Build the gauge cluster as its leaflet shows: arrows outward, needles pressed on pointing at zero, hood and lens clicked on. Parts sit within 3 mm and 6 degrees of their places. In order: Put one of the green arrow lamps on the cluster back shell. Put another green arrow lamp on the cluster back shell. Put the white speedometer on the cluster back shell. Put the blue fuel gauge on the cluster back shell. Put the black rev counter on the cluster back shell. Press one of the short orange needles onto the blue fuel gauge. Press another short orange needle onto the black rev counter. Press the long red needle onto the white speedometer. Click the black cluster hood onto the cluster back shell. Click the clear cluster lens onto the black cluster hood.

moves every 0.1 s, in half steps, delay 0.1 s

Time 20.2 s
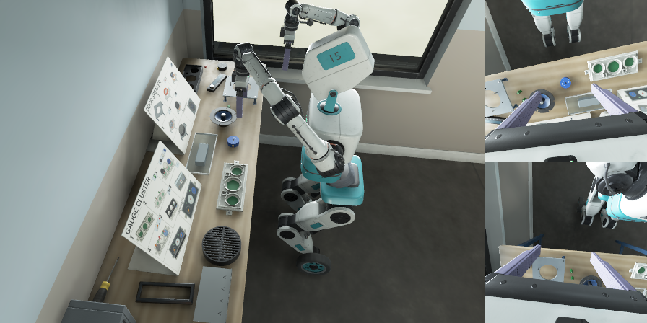C549 R562734624501600500483500401128e632691637 L507742547500600500483500401128e543692483

hold
R500496500 L500496500
R500484500e500484500 L500484500e500484500
R500468500e500466500 L500468500e500466500
R500456500e500456500 L500456500e500456500
R500448500e497454499 L500448500e501456504
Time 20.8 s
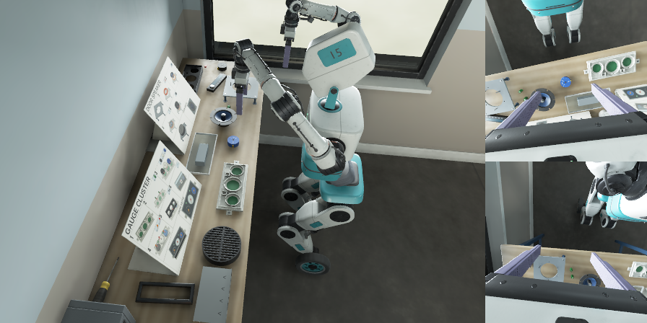C549 R562729624501600500483500401128e632688637 L507737547500600500483500401128e544688483

R500450500e497456499 L500448500e501458504
R500458500e500458500 L500458500e500460500
R500460500e500458500 L500460500e500460500
R500458500e500458500 L500460500e500458500
R500458500e500458500 L500458500e500458500
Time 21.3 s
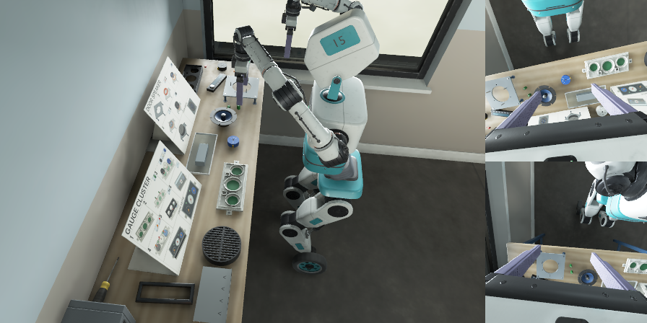C549 R562717624501600500483500401128e632676637 L507725547500600500483500401128e544677484

R500460500e500458500 L500460500e500458500
R500464500e501460502 L500464500e499458498
R500474500e503466503 L500474500e498462494
hold
hold
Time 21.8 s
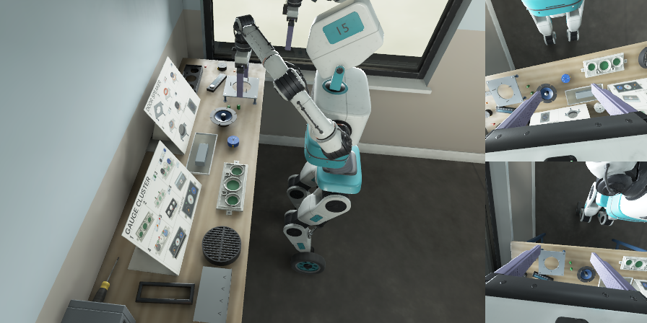C549 R562707624501600500483500401128e632665637 L507715547500600500483500401128e544665483

L500500500
hold
hold
hold
R501500502500502500500
R503502508496508501500
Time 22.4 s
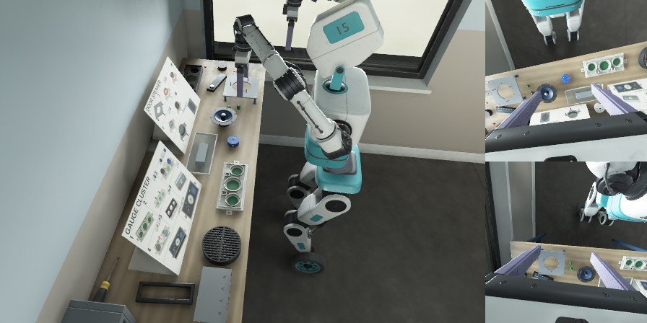C549 R562707624501600500483500401128e632664637 L507715547500600500483500401128e543665483

R505504515494516502500
R507508521491524503500
R509512527489532504500e520530527
R511518532485540505500e522540535
R509526535480546502500e522548535
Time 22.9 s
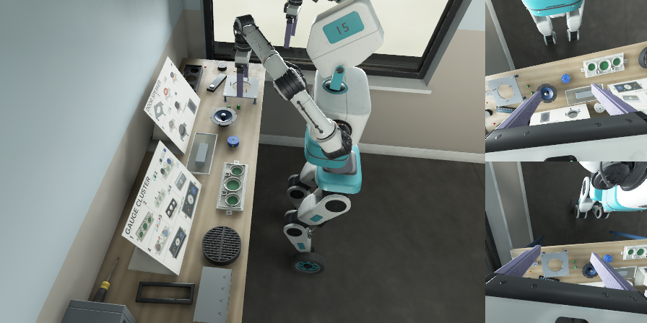C549 R564709629498600493466493406128e635669641 L507715546500600500483500401128e543665483

R509532535477550499500e521554537
R507538534476554497500e518562541
R504546530473558494500e514570542
R499556523469558489500e506576542
R490562516465556484500e495578542
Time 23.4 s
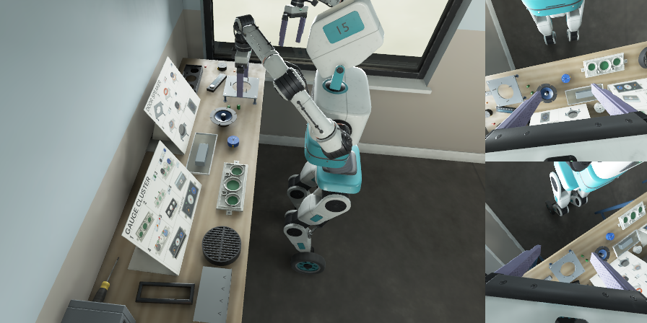C549 R566718638490596474426475438128e641685652 L507715547500600500483500401128e543665483

R483566506465554478500e484582541
R477570493468552473500e473584538
R470570478470548466500e463586535
R463568466471544463500e447582532
R456564456476540459500e435576528
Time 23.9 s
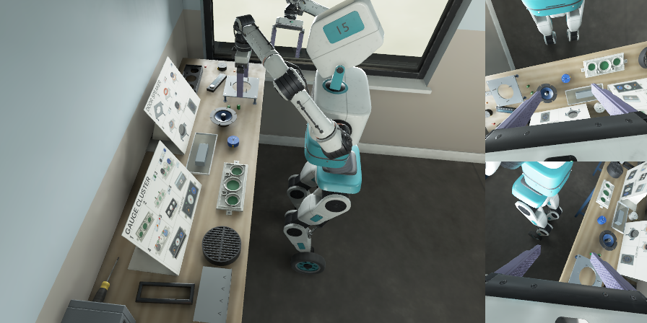C549 R561737638491586449402484490128e635708663 L507715547500600500483500401128e543665483

R454558444483534455500
R452554438489530453500e416556515
R448552437498530454500e411542506 Le499496498
R439552444510530459500e405530500
R427554457523528467500e401516493
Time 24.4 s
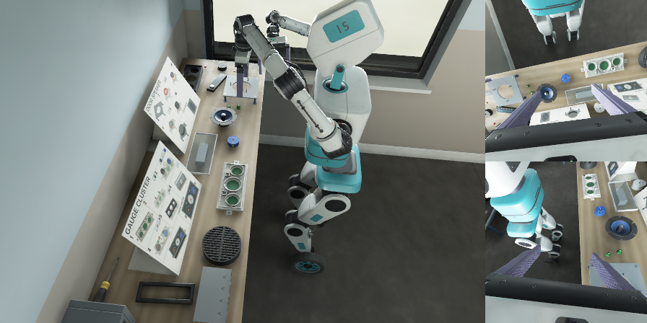C549 R548753622508578438406527522128e614725667 L507715547500600500483500401128e543664483

R417554471532528477500e398502485
R413548485539528485500e407492480
R416542494542528493500e417482477
R420532499542526499500e427474476
R425520504539524504500e436474473
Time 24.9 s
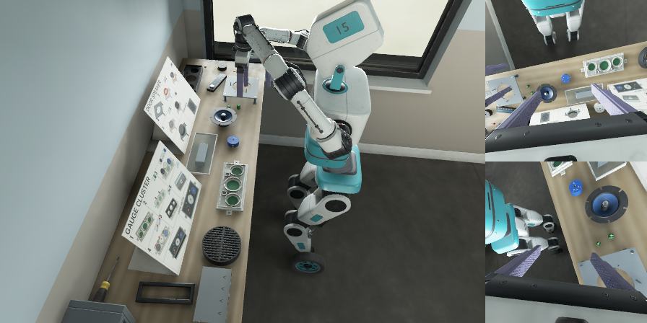C549 R526767615513592462423533554128e587725663 L507715547500600500483500401128e544665483

R432510505536522507500e447470473
R444504508532520508500e456468475
R453500509528516508500e465472478
R462496506521512508500e473480482
R472496505515508508500e481488487
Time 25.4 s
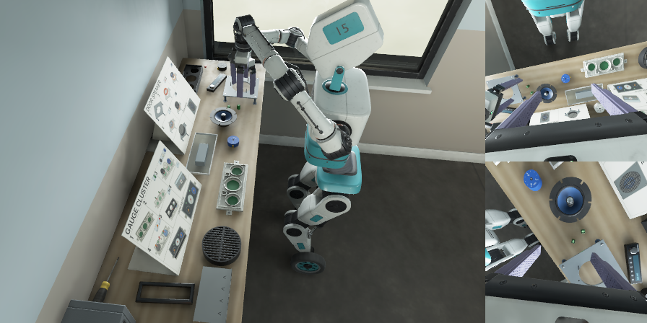C549 R509770616504600492435508575128e572717655 L507715546500600500483500401128e544665483

R484498503510504505500e491490492
Re497492497
R500500500500500500500
R500498500
hold
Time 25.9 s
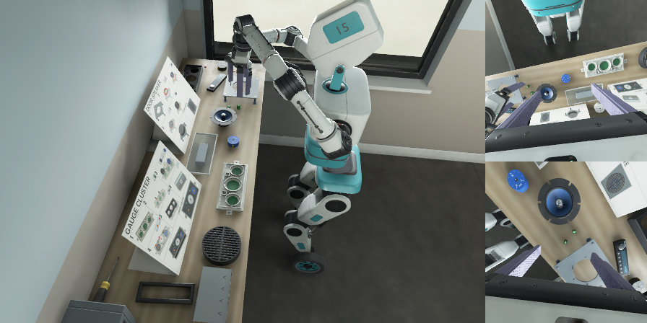C549 R505769617500600500438500578128e569715653 L507715547500600500483500401128e544665483

R500502500500500500460
R500520500500500500460
R500544500500500500460
R500568500
R500584500498500501460
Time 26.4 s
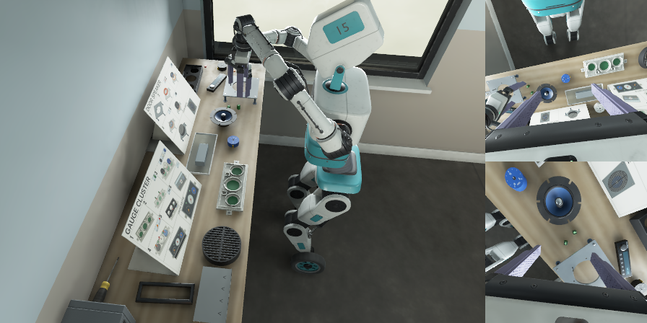C549 R505772617500600500438500578128e570717653 L507715547500600500483500401128e544665483

R500580500498500501460
R500562500500500500460
R498536501500500500460
R500512500500500500478
R500500500
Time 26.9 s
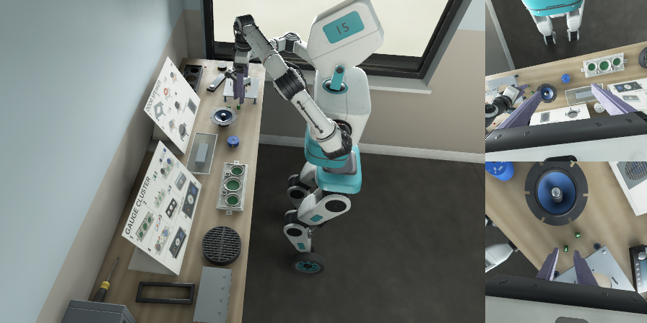C549 R505791617501600500438501578031e570724654 L507715547500600500483500401128e544665483

hold
hold
hold
R502522499
R503544501
R503548501
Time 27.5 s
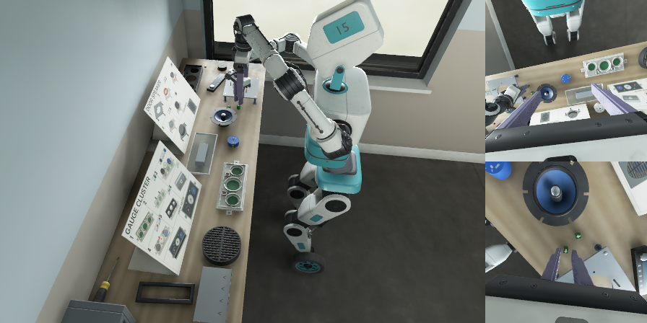C549 R505795617500600500438500578027e570725654 L507715546500600500483500401128e544665483

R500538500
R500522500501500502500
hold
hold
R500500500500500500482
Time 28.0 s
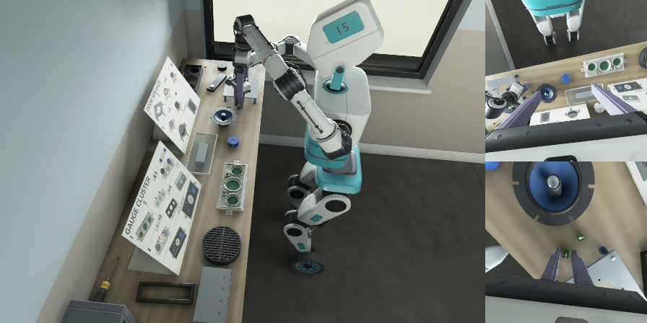C549 R506802617500600500438500578027e571728654 L507715547500600500483500401128e544665483

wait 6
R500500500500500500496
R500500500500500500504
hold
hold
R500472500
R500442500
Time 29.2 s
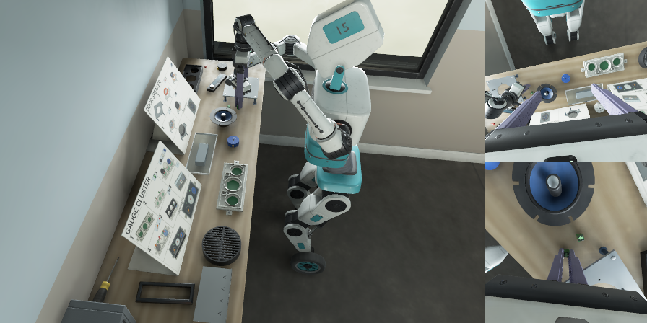C549 R506802617500600500438500578013e571728654 L507715547500600500483500401128e544665483

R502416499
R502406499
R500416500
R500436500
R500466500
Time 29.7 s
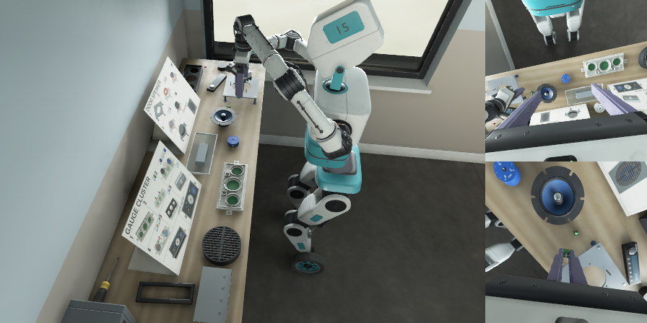C549 R506781617499600500438500578013e571721654 L507715547500600500483500401128e544665483

R500490500
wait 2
R500500500
B500500501
B501500507
B502500518
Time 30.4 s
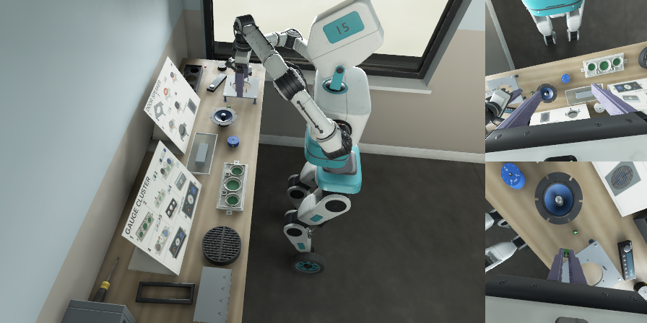C549 R505776617500600500438500578013e570719654 L507715546500600500483500401128e544665483

B502500531
R499500496 B503500544
R499500496 B504500554
L499500496 B505500563
B506501569
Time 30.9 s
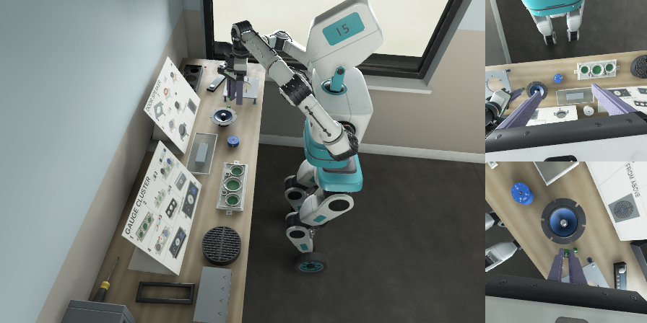C549 R493776602500600500428500569013e552719647 L505715532500600500496500400128e549665474

B506501573
R499500498 B506500574
B506500573
B506500570
B505501565
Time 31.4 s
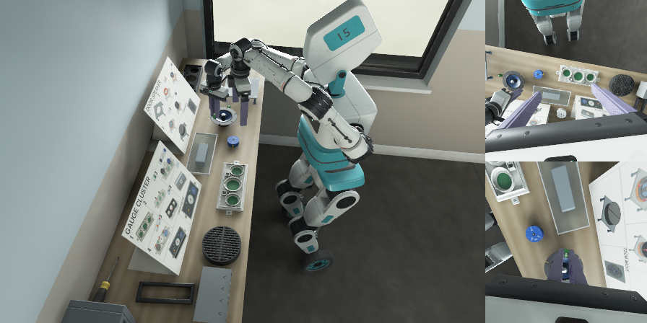C549 R475776565500600500412500547013e519719625 L504715501500600500524500403128e563665457

B505500557
B504500546
R499500503498500501500 B503500535
R499500504 L499500504 B502500523
hold
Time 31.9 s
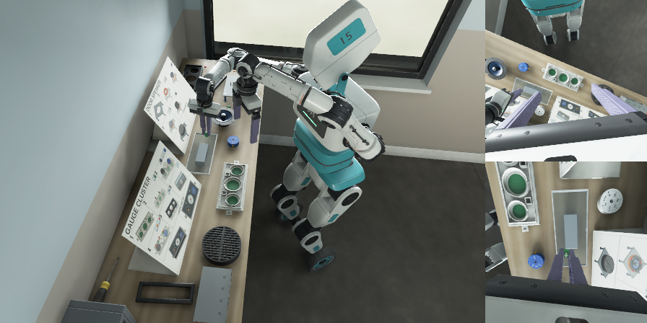C549 R467776536500600500404500529013e499719604 L509715480500600500543500410128e576665448

R501500504
hold
hold
hold
hold
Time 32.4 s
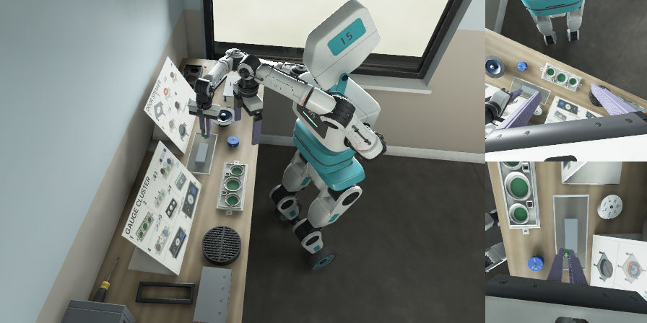C549 R467776535500600499404500527013e498719603 L510715479500600500544500410128e576665448

hold
R513502481500498500500 L516514484
R528502457500496500500 L533530466
R541504438500494500500 L548542448
R550504427500492500500 L556550439e556498427
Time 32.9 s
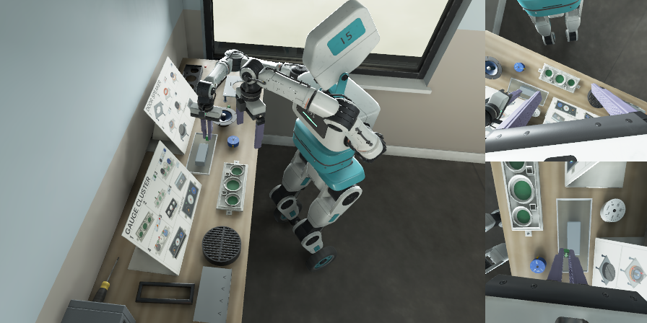C549 R470777530500600499403500526013e497719600 L513718475500600500544500410128e580664442

R552506422500490500500 L558554439e559502430
R552510422500490500500 L560552438e558508433
R551516424500492500500 L559552436e557516435
R549524425499492498500 L560554438e556520439
R543540433499492498500 L560554438e557524443
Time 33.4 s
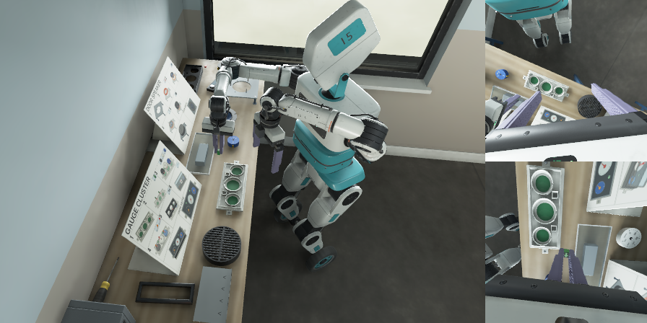C549 R484779510499600500402499518013e494719584 L529732458499600500544501410128e596666423

R536554444498492501500 L558552439e558528445
R524556465498492501500 L558552439e556544439
R511548484 L560554438e555556438
R501528496 L559554436
L558552439e562564450
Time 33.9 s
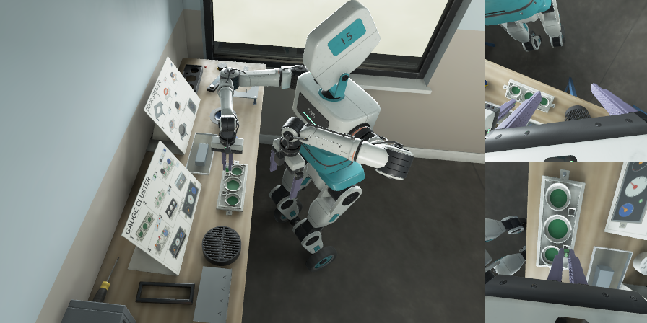C549 R492792498500600500401500511013e493725573 L546747442499600500544501410128e613677406

L560552438e563572454
L560554438
R500500500 L560554438e568580469
L556552439e566582478
R500500500 L548544448
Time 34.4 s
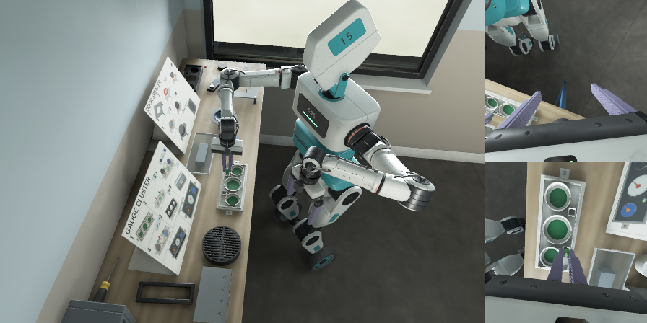C549 R492793497500600500401500511013e493726573 L562762425499600501544501410128e631697395

L538532462
L520516479
hold
hold
L498500501
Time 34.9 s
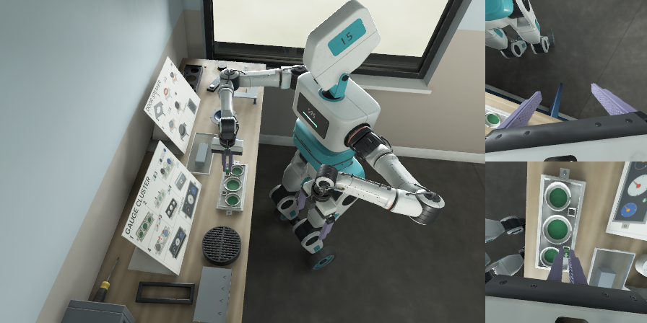C549 R492793498500600500401500511013e493726573 L570769416500600500544500410128e642708393

hold
hold
R500508500
R500516500
R501516502
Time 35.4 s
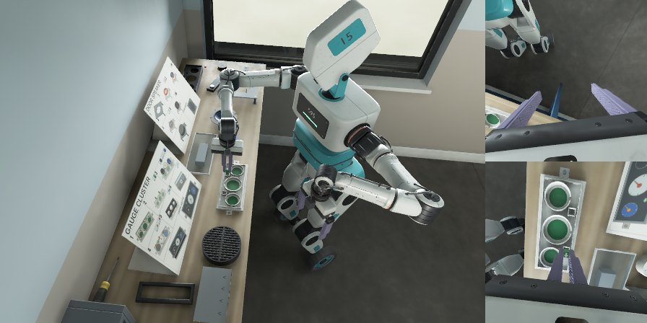C549 R492794497500600500401500511013e493726573 L570769416500600500544500410128e642708393

R501514502
R500514500
R500514500
R500514500
R500514500
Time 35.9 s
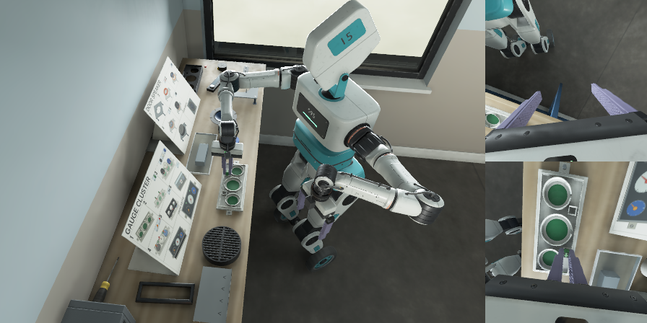C549 R492798498500600500401500511013e493728573 L570769416500600500544500410128e642708393

hold
hold
R500502500500500500510
hold
hold
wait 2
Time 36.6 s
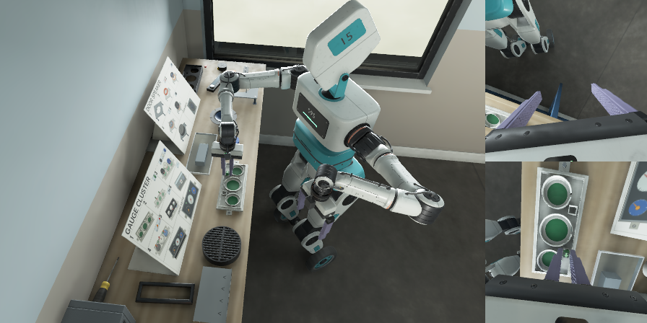C549 R492800498500600500401500511023e494729573 L570769416500600500544500410128e641708393

hold
R500472500
R501442502
R501418510500504500500
R501408523502508499500
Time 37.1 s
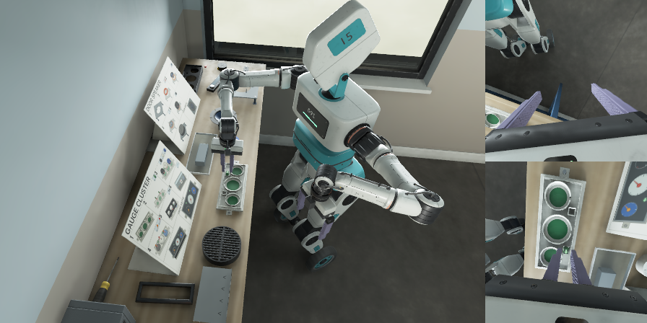C549 R493792498500600500401500511023e493726573 L570769416500600500544500410128e641708393

R500412544500508500500
R500426565500508500503
R500448584502508499500
R502466594502508499500
R502482601502508499500
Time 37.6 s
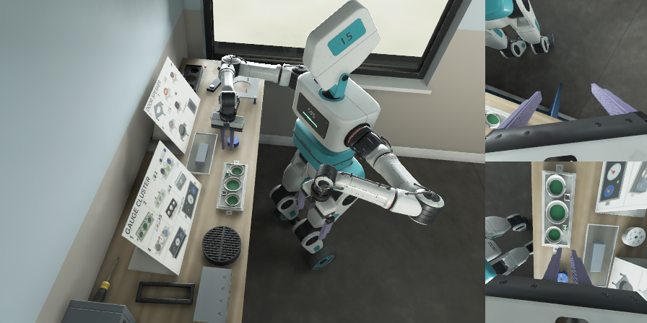C549 R492773512500600500402500518023e494717586 L570769416500600500544500410128e642708393

R500492603500508500503e530496598
R498498604502508499500
R500500603501508497500
R500502603501508497500
R501502605502508499500
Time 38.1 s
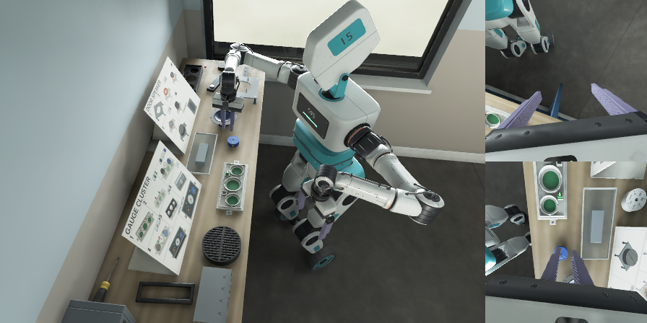C549 R492770543500600499404500527027e503717613 L570769416500600500544500410128e642708393

R501500605502508499500
R500500603502508499500
R498500604502508499500
R498500604502508499500
R500500603502508499500
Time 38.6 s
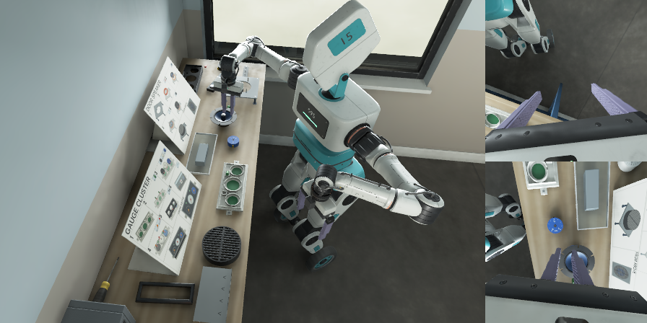C549 R492770571500600500406500534027e521720635 L570769416500600500544500410128e642708393

R500502603500508500500
R501504605500508500500
R500510603502508499500
R499524599502508499500e569510526 Le502500499
R499540593503508501500e568510520
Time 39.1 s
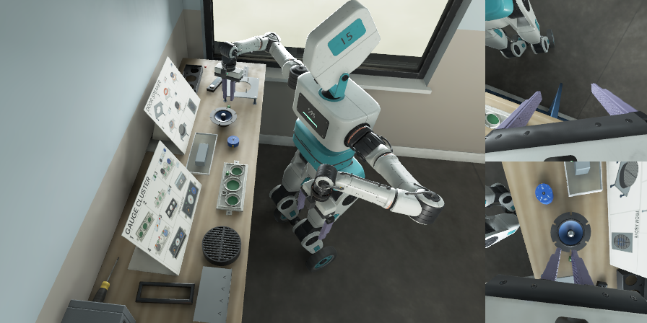C549 R492772600500600499409501541027e544722649 L570769416500600500544500410128e642708393

R500560576503510501500e558504515
R500576557502508499500e541502510 Le500500500
R499574534500506500500 L500500500
R499562515501506502500
R499536504
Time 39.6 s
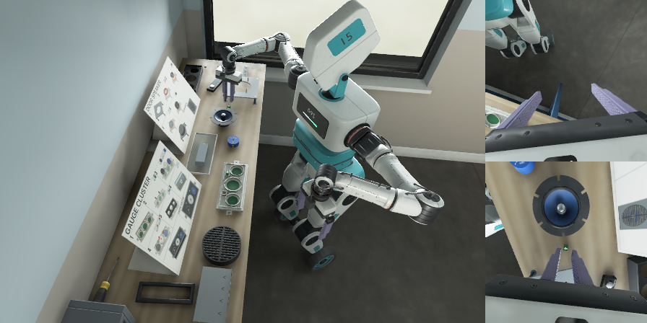C549 R492787615500600499412501547027e557724652 L570769416500600500544500410128e642708393

hold
R499500498500500500500
hold
R500502500
R502520499
R503540497
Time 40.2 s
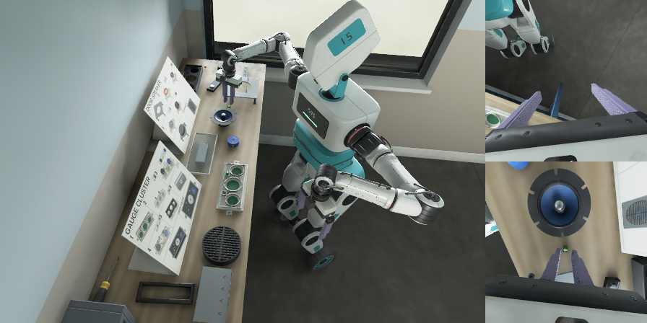C549 R492793616500600500412500548027e557723652 L570769416500600500544500410128e642708393

R501542497500498500500
R500534500
R500520500
hold
hold
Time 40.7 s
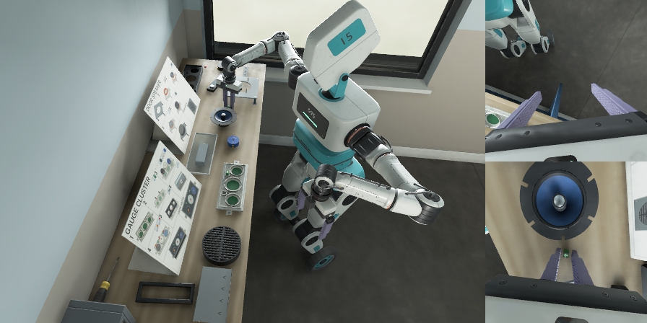C549 R492801615500600500412500547027e557722652 L570769416500600500544500410128e642708393

R500500500500500500482
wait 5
R500500500500500500496
R500500500500500500504
hold
hold
R500468500
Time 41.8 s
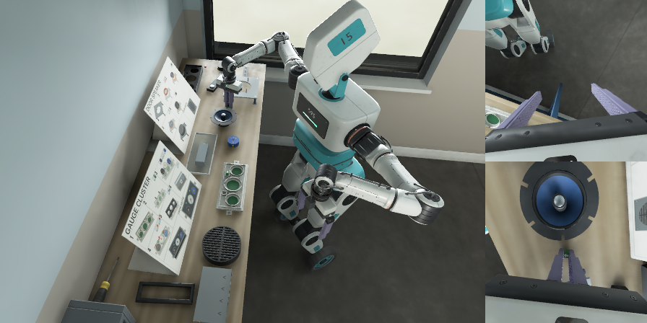C549 R492801615500600500412500547013e557722652 L570769416500600500544500410128e642708393

R500434500500502500500e507506502
R502410493500510500500e500510500
R503400484499518498500e485504499
R505402465499520498500e471502495
R508412442500522500500
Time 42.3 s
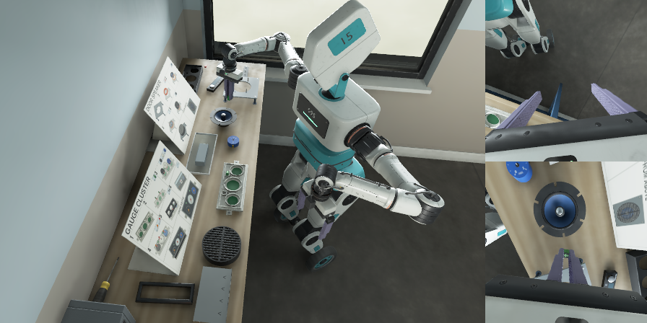C549 R493781613500600500417500555013e557724652 L570769416500600500544500410128e642708393

R512432420502522499500
R514454403499522498500
R516474394499522498500
R517490391497520499500
R516498389497520499500
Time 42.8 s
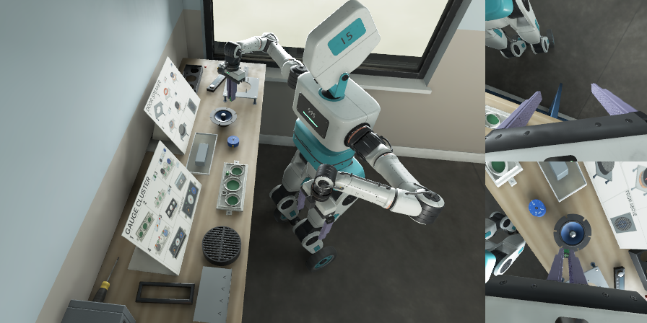C549 R496767589500600501430499571013e540722647 L570769416500600500544500410128e642708393

R514500388497522499500
R511500387498522501500
R509500387498522501500e416486431
R507500388498522501500
R504500389497522499500
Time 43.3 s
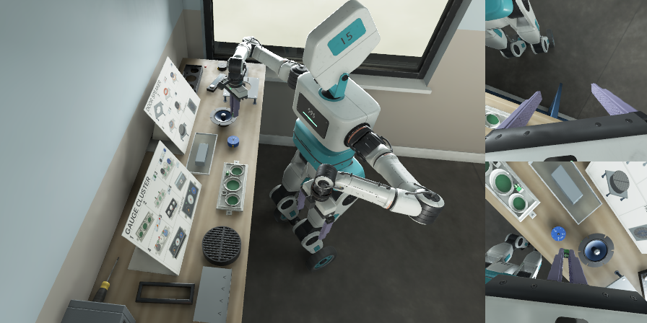C549 R500767558500600501445499584013e516719631 L570769416500600500544500410128e642708393

R499500389497522499500
R497500389498522501500
R493500389498522501500
R489500390498522501500e462486397
R487500391498522501500e472482396
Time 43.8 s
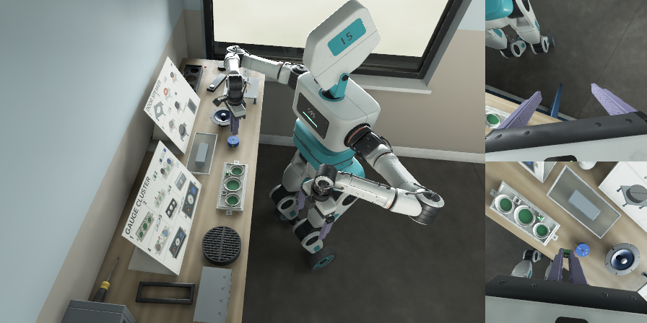C549 R499767528501600501464500593013e499716603 L570769416500600500544500410128e641708393

R483498390498522501500
R481498391498520501500
R477500392499520503500
R477506392497522503500
R478514394496522501500
